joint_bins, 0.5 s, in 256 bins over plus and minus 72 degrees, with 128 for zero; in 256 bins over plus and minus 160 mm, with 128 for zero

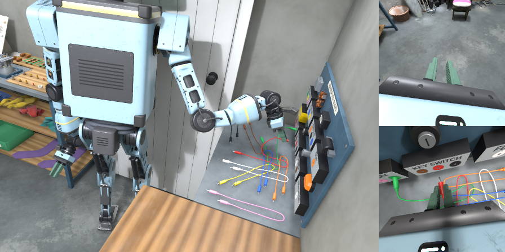R joints -22 22 80 99 17 -84 36, -49 -790 906, -12 -53 -84, -98 21 0, 10. L joints 19 15 -117 30 91 -58 1, -120 326 504, -80 26 -55, 42 89 -20, 22. Torso joints 508. Base. Camera -1047 -377 1598, 82 2 -58, 10 -99 11

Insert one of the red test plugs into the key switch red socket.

128 131 128 122 128 131 127 1 128 128 128 128 128 128 128 51 128 128 128 128
